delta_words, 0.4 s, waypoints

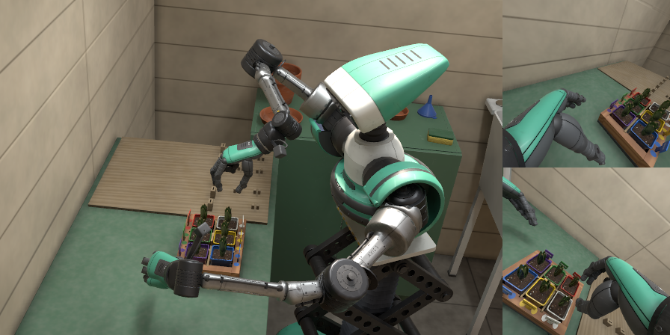R 12 919 1393, -15 99 -5, -99 -16 -2, 34, tips 15 22 124, 24 71 126, 6 72 126, -10 40 66, -21 39 59. L -96 981 1134, 28 72 64, 91 0 -41, 96, tips 15 12 123, 21 -106 124, 4 -106 125, -13 -107 122, -28 -104 102. Base. Camera 1964, 4 52 85, 100 -7 0

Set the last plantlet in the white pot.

R up 5 open 1t500500500i500500500m500499500r500500500l501500500 L right 0 B500500500
